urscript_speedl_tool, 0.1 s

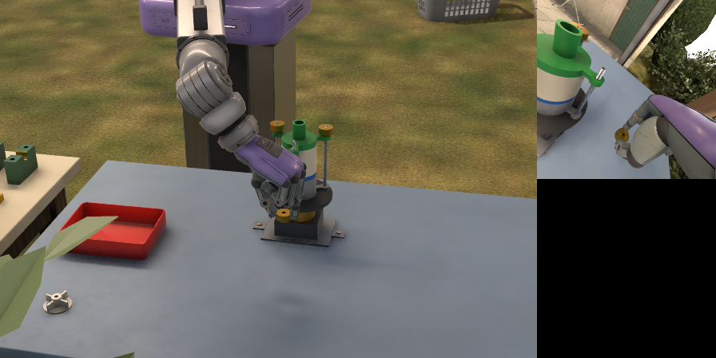R 10 643 1102, 0 100 0, 97 0 -26, 1, tips 16 33 122, 15 66 123, 7 32 70, -8 29 64, -17 31 56. Base. Camera 1561, -1 47 88, 100 2 0

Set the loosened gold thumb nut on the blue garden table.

speedl(in_tool([-0.015, 0.004, 0.205, 0.00, 0.00, 0.00]), a=5)
rq_move(255)
set_thumb([0.000, 0.000, 0.000])
set_index([0.000, 0.000, 0.000])
set_middle([0.000, 0.000, 0.000])
set_ring([0.000, 0.000, 0.000])
set_little([0.000, 0.000, 0.000])
set_base([0.000, 0.000, 0.00])
